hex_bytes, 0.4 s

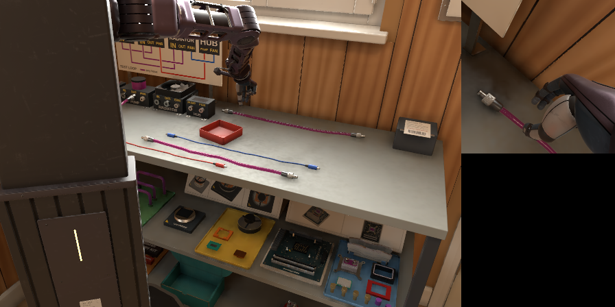R 55 529 1398, 0 100 1, 41 -1 91, 30, tips 12 18 104, 20 61 106, 6 60 105, -8 33 56, -18 33 50. Base. Camera 592, 1 48 88, 100 -2 0

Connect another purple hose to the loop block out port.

9A28067CB81D7FD7E69FC800800800800800800800800800800800800800800800800800800
